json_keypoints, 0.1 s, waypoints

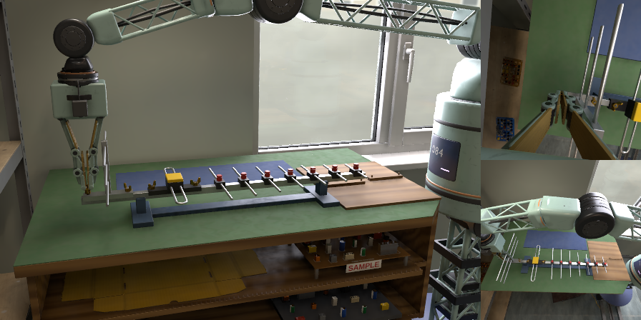R 1142 -2 911, 1 0 -100, -100 -5 -1, 3. Base. Camera 1039 1134 1293, -23 -93 -29, -97 24 0
{"arm": {"points": [1140.8, -1.6, 1030.9, 1153.7, -1.2, 911.0, 1131.1, -2.3, 910.7]}, "base": [0.0, 0.0, 0.000]}

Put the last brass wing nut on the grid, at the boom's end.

{"arm": {"points": [1139.4, -0.3, 1029.0, 1147.7, -6.4, 909.0, 1131.5, 5.4, 908.9]}, "base": [0.0, 0.3, 0.000]}
